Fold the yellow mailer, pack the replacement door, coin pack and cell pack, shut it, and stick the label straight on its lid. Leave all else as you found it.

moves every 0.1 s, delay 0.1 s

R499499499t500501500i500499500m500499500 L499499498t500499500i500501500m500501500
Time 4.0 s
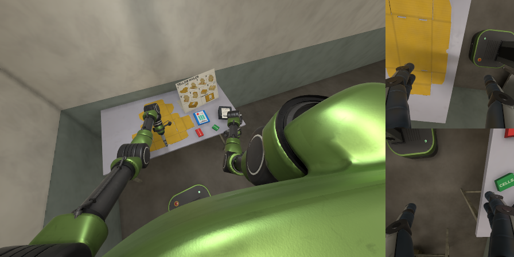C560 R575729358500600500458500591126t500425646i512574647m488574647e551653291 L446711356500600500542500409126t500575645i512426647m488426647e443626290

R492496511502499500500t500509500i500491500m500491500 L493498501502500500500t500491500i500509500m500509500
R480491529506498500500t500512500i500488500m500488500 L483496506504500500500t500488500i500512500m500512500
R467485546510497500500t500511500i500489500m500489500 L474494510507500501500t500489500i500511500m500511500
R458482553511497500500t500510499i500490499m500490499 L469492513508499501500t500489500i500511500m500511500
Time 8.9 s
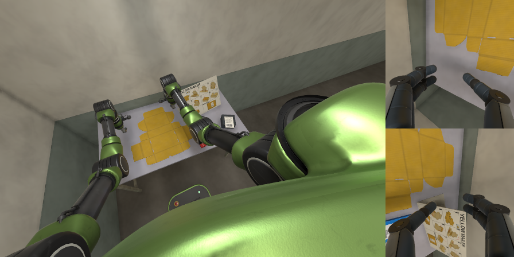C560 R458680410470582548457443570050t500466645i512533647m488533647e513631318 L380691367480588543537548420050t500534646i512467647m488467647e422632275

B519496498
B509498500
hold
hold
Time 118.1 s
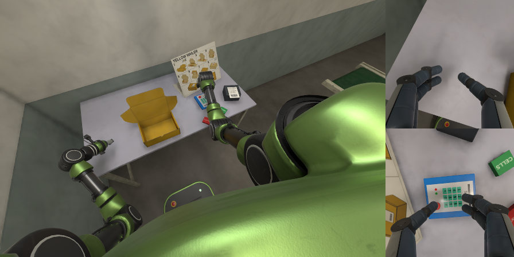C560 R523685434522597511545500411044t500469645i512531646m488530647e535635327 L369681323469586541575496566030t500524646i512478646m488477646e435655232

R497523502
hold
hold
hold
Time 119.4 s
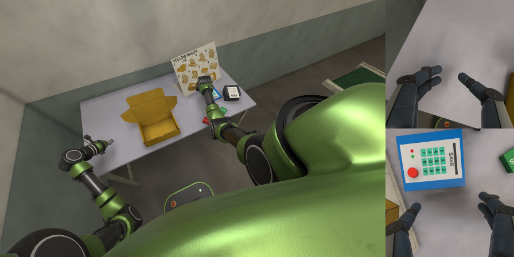C560 R522692435522597511545500411126t500416640i512582641m488582642e535634328 L369682323469586541575496566030t500524646i512478646m488477646e435655232

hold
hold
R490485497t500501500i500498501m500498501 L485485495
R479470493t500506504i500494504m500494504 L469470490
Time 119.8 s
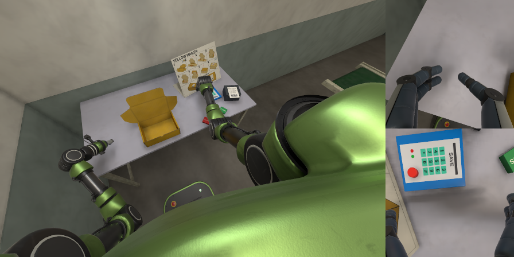C560 R522692435522597511545500411126t500398627i512601630m488601630e535634328 L369681323469586541575496566030t500524646i512478646m488477646e435655232

R469457489t500506504 L456457484501500499500
R466453486t500502502i500498502m500498502 L452454480
R467452483t500508505i500494504m500494504 L453453476500500500500
R470455482t500502501i500499500m500499500 L457455474
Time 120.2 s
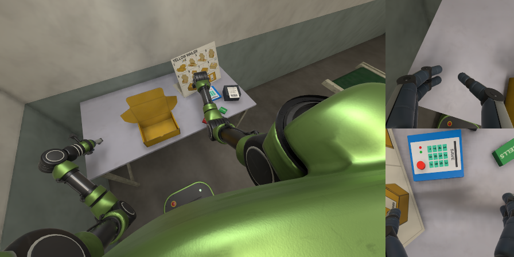C560 R513679432522597512546500411126t500404632i512596633m488596633e531635326 L356669318470586542575494566030t500524646i512478646m488477646e424652237

R480468486499501500500t500507504i500496502m500496502 L470467480
R489482491t500497498i500502499m500501499
Rm500501499
Ri500502499 L500498499
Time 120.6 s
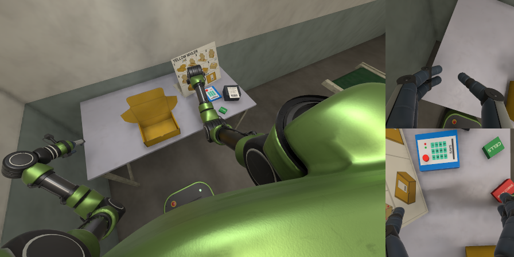C560 R507670428522597511545500411126t500408634i512593635m488593635e529635325 L347659313469586541575495566030t500524646i512478646m488477646e418650239

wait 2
R501499499
hold
R502499499
hold
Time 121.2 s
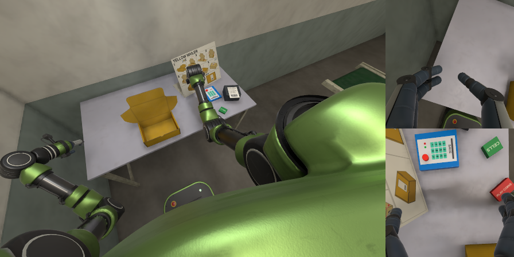C560 R507669428522597511545500411126t500405632i512595634m488594634e528634325 L347659312469586541575495566030t500524646i512478646m488477646e418650238

hold
R501499499
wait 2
B503500496
B512501484
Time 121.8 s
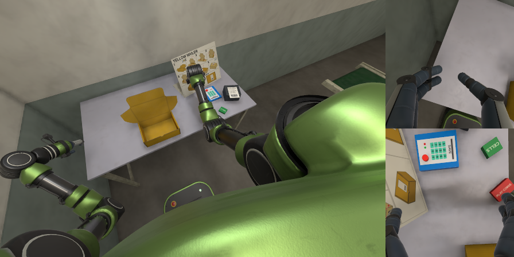C560 R507669427522597511545500411126t500405632i512595634m488594634e529634326 L347659313469586541575495566030t500524646i512478646m488477646e418650239

B525501466
B537501451
B545500440
B548500436
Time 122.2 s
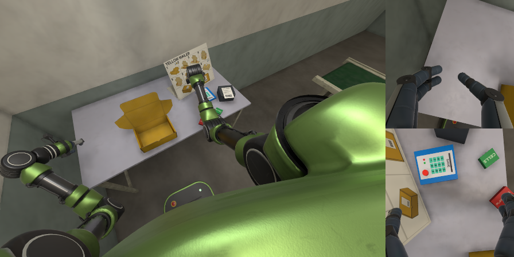C560 R506669429522597511545500411126t500405632i512595634m488594634e529634329 L347659314469586541575495566030t500524646i512477646m488477646e416650245

B546500437
B540500445
B531500458
B518501475
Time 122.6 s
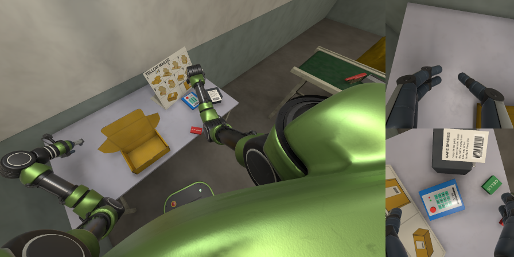C560 R507670427522597510545499411126t500405632i512595634m488594634e529634324 L347660312469586541575495566030t500524646i512477646m488477646e419650237

hold
hold
hold
hold
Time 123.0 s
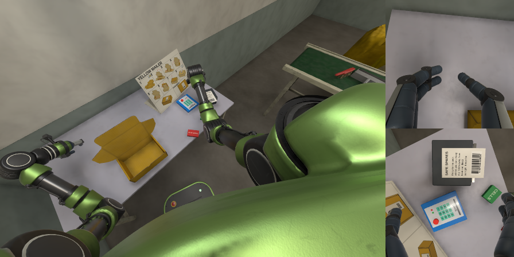C560 R507669427522597511545500411126t500405632i512595634m488594634e529635325 L347659312469586541575495566030t500524646i512477646m488477646e418650238

hold
hold
hold
hold
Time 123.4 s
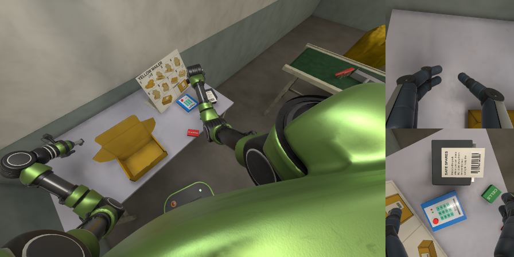C560 R507669428522597510545499411126t500405632i512595634m488594634e528634325 L347659313469586541575495566030t500524646i512477646m488477646e418650238

hold
hold
hold
hold
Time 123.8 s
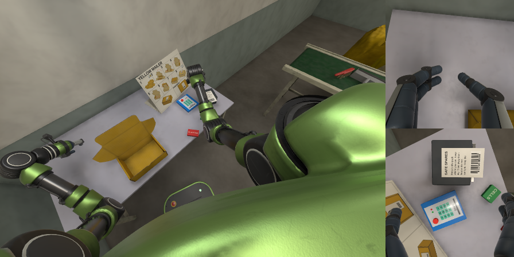C560 R507669428522597511545500411126t500405632i512595634m488594634e528634326 L347659313469586541575495566030t500524646i512477646m488477646e418650239

hold
R485510500500491500500
R469521501500482500500
R455531501500475500500
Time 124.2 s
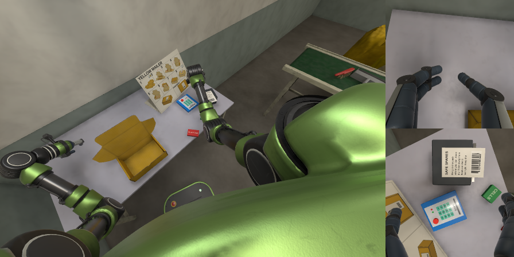C560 R505671428522597511549499413126t500405632i512595634m488594634e527634325 L347659313469586541575495566030t500524646i512477646m488477646e418650238

R453534500501475501500
R465534499501482501500
R482534499
R494534499500496501500
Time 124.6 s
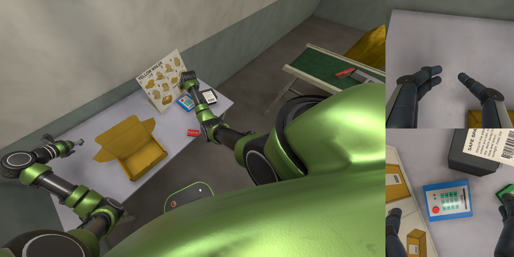C560 R492680428518597516567499426126t500405632i512595634m488594634e525633325 L347659312469586541575495566030t500524646i512477646m488477646e418650238

R500532499
R501523499
R501512499
hold
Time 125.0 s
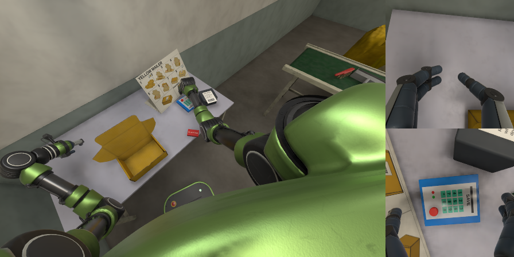C560 R490691428517597516570500429126t500405632i512595634m488594634e524633325 L347659312469586541575495566030t500524646i512477646m488477646e418650238

hold
hold
hold
R501509499t500504503i500497502m500496503
R501519498
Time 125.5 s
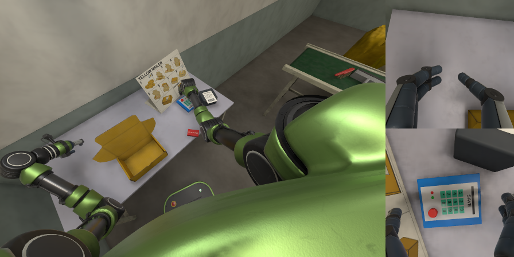C560 R490692428517597517570500429126t500405632i512595634m488594634e525633325 L347659312469586541575495566030t500524646i512477646m488477646e418650238

R502527498500501500500i500497501
R502528498i500498501
R502520498i500498501
hold
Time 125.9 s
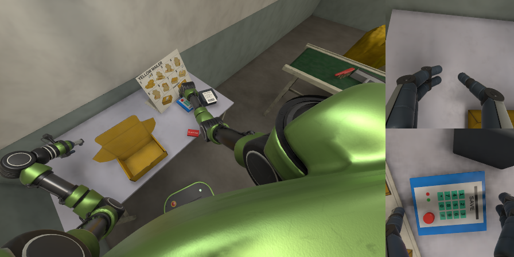C560 R491699428517597516570500428126t500409635i512591636m488590636e524633326 L347659312469586541575495566030t500524646i512477646m488477646e418650238

hold
hold
hold
Rt500505504i500495504m500495504
